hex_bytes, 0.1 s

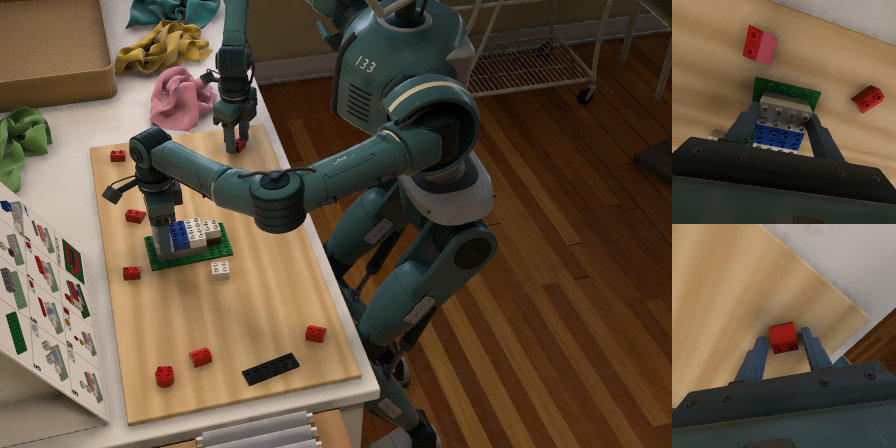R -190 1205 1663, 0 100 1, 45 -1 89, 46. L -305 1177 1314, 0 100 0, -32 0 95, 63. Base. Camera 2035, 2 66 75, 100 -3 0

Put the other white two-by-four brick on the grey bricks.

800800800800800800D72800800800800800800503800800800
